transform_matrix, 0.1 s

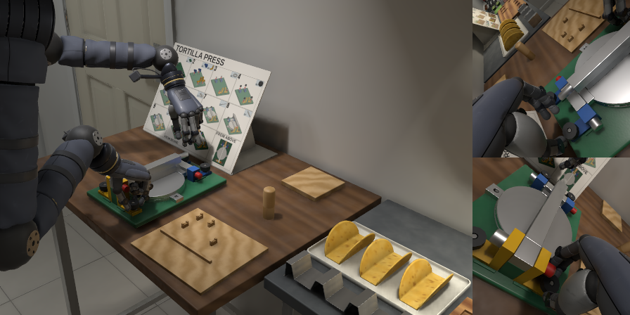R 325 -47 46, 0 1 -100, 100 5 0, 17, tips 7 31 124, 23 61 124, 6 66 126, -10 40 60, -21 39 54. L 565 70 98, 0 -1 -100, 10 99 -1, 32, tips 16 -23 125, 23 -70 126, 6 -70 125, -10 -40 66, -22 -39 60. Base. Camera -185 -988 699, 59 66 -46, 75 -66 0
right matrix: -0.046 0.999 0.003 0.325 0.999 0.046 0.006 -0.047 0.006 0.003 -1.000 0.046; gripper: 0.017; thumb: 0.007 0.031 0.124; index: 0.023 0.061 0.124; middle: 0.006 0.066 0.126; ring: -0.010 0.040 0.060; little: -0.021 0.039 0.054
left matrix: -0.994 0.105 0.001 0.565 0.105 0.994 -0.006 0.070 -0.001 -0.006 -1.000 0.098; gripper: 0.032; thumb: 0.016 -0.023 0.125; index: 0.023 -0.070 0.126; middle: 0.006 -0.070 0.125; ring: -0.010 -0.040 0.066; little: -0.022 -0.039 0.060
base: 0.000 0.000 0.000

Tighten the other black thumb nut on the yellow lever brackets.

right matrix: 0.340 0.940 -0.001 0.327 0.940 -0.340 -0.003 -0.050 -0.003 0.001 -1.000 0.046; gripper: 0.000; thumb: 0.020 0.061 0.112; index: 0.021 0.050 0.121; middle: 0.005 0.046 0.117; ring: -0.010 0.041 0.058; little: -0.021 0.040 0.052
left matrix: -0.995 0.105 0.000 0.566 0.105 0.994 -0.005 0.068 -0.001 -0.005 -1.000 0.098; gripper: 0.031; thumb: 0.016 -0.023 0.124; index: 0.024 -0.070 0.125; ring: -0.010 -0.040 0.065; little: -0.021 -0.039 0.060
